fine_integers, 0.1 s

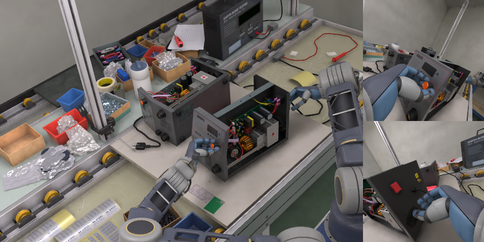R 640 -494 920, 11 93 -36, 99 -12 0, 14, tips 12 26 105, 18 53 106, 3 53 106, -10 53 102. L 689 -130 966, -37 -89 -26, -91 40 -10, 15, tips 13 -26 104, 18 -54 106, 3 -54 105, -10 -49 102. Camera -119 717 2020, 58 -52 -62, -73 -68 -11
63977,-49448,91993,-15804,-13979,-10837,1450,1249,2593,10458,1771,5279,10557,315,5328,10585,-1049,5331,10242,68874,-13046,96582,9898,-16537,8831,1542,1320,-2585,10449,1805,-5412,10555,322,-5361,10513,-1049,-4856,10246

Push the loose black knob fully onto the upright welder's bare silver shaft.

63987,-49429,91991,-15792,-13970,-10830,1438,1262,2573,10462,1766,5272,10579,338,5334,10519,-1051,5324,10245,68693,-13096,96576,9982,-16499,8879,54,1425,-3263,10271,1712,-4870,10355,332,-5184,10462,-1050,-4849,10247
